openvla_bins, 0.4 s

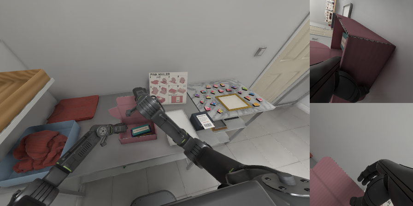R -98 -27 564, -19 25 95, -31 -93 19, 34, tips 12 16 105, 18 62 106, 3 63 106, -11 63 102, -23 65 92. L -232 195 740, -15 25 96, -98 11 -18, 4, tips 13 -32 103, 16 -48 104, 4 -49 104, -10 -49 101, -23 -48 92. Base. Camera 1521, 0 -71 -71

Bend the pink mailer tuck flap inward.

125 126 152 119 128 124 64 128 133 128 128 123 128 128 123 128 128 123 128 128 123 128 128 132 132 128 127 141 0 128 128 128 128 129 127 128 128 128 128 126 128 128 127 128 128 128 128
